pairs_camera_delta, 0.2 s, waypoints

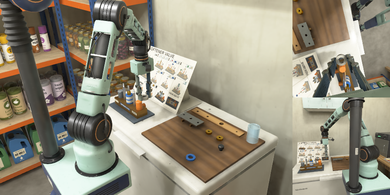R -9 -13 1348, 6 89 45, -81 31 -50, 38. Base. Camera 784, -7 -88 -46

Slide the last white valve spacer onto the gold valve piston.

position x=-28 y=-32 z=+34 rotation rx=+0.4 ry=-0.1 rz=+0.0 grip=-38 | base forward=+0 left=+0 turn_left=+0.0
